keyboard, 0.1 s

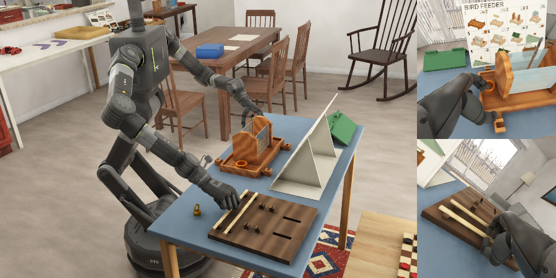R 18 835 1112, 26 95 -16, 82 -31 -49, 0, tips 18 37 105, 18 57 108, 6 44 71, -9 40 63, -21 39 57. L 146 783 1682, -17 85 -50, -95 0 32, 55, tips 15 -12 125, 24 -81 126, 6 -82 125, -10 -40 66, -21 -39 60. Base. Camera 860, -3 44 90, 100 8 0

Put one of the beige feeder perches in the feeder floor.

R> a1 r11 w12 index 0 -1 0 little 0 1 0
